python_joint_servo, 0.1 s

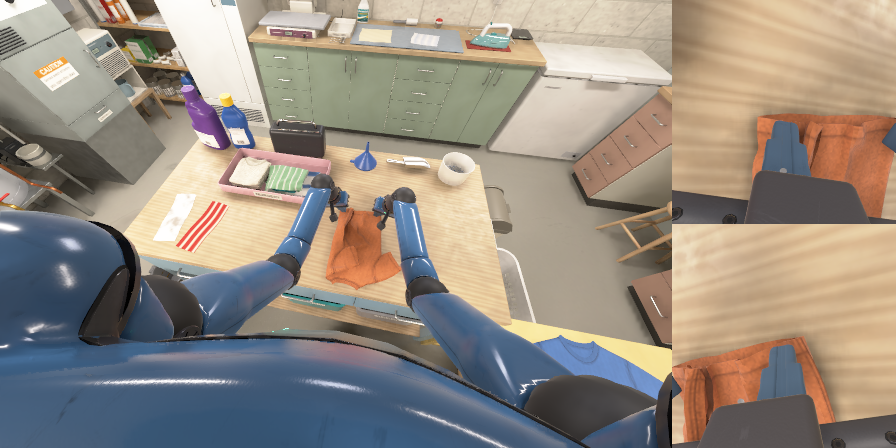R joints -12 28 65 13 -70 13, 660 -40 27, 32 28 -90, 0 -95 -30, 0. L joints -6 25 71 15 -77 8, 648 102 33, 30 -28 -91, 0 -96 30, 0. Torso joints 791. Base. Camera 98 15 803, 52 11 -85, 21 -98 0
right.servo_j([-0.218, 0.482, 1.134, 0.222, -1.229, 0.233])
right.gripper.move(0.000)
left.servo_j([-0.101, 0.430, 1.245, 0.260, -1.342, 0.133])
left.gripper.move(0.000)
torso.move(0.791)
base.move(0.000, 0.000, 0.000)

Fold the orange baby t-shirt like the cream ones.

right.servo_j([-0.218, 0.484, 1.109, 0.224, -1.205, 0.227])
left.servo_j([-0.103, 0.431, 1.212, 0.261, -1.309, 0.126])
